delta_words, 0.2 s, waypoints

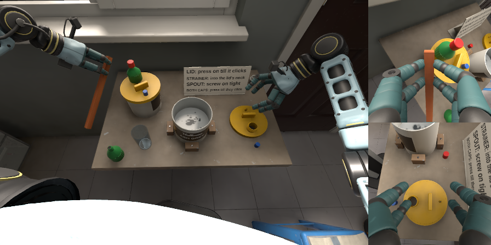R 251 445 374, -57 82 -4, -6 0 100, 69, tips 19 -43 130, 19 43 131, -19 43 131, -19 -43 131. L -274 377 455, 49 80 34, 81 -28 -52, 9, tips 19 12 130, 19 -14 131, -19 -13 131, -19 12 130. Base. Camera 579, 0 85 52, 100 0 0

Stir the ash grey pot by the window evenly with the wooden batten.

R right 0 open 1t500499500i500500500m500500500r500499500 L left 39 down 45 away 16 tipnear 9 ccw 6 tipleft 6 close 9t500480490i500537474m500537474r500467479
